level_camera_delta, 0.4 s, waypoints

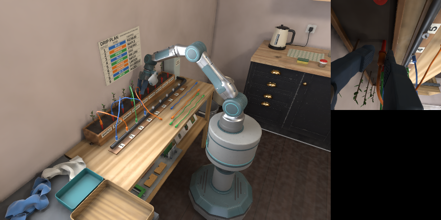R -186 861 1377, -30 88 -36, 70 -6 -72, 24. Base. Camera 1001, -1 60 80, 100 1 0

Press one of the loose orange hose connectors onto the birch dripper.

R514496508501501500500 B500500500
